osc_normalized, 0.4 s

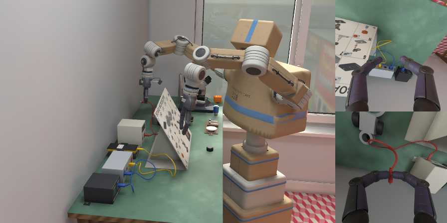R 443 -437 156, 8 5 -100, 29 95 7, 3, tips 0 -11 129, 0 9 130. L 500 157 231, 17 -4 -98, 26 97 0, 40, tips 0 28 146, 0 -28 147. Base. Camera 1122 1404 785, -38 -86 -33, -92 40 1

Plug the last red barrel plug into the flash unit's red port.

[-0.035, 0.200, 0.227, 0.070, -0.026, -0.358, 1.00, 0.000, 0.000, 0.000, 0.000, 0.000, 0.000, 0.000, 0.000, 0.000, 0.000, 0.000, 0.000, 0.37, 0.000, 0.000, 0.000, 0.000, 0.000, 0.000, 0.000, 0.000, 0.000]
